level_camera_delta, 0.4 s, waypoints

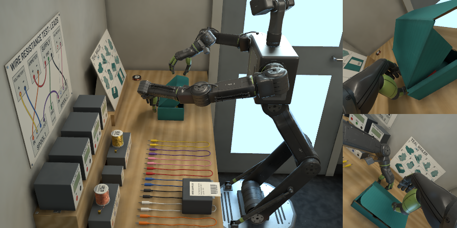R 39 818 1734, -21 98 -1, -97 -21 -10, 44, tips 15 17 124, 21 76 125, 4 76 125, -13 77 122, -27 79 109. L -84 1003 1695, 8 99 13, -10 14 -99, 34, tips 15 -22 124, 21 -71 126, 4 -72 125, -13 -72 122, -28 -74 109. Base. Camera 1051, 0 53 85, 100 0 0

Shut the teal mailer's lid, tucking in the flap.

R515554501498497506499t500500500i500501500m500500500l500500500 L500500501500500500501t500500501i500500499m500500500r501500499l500499500 B500500500
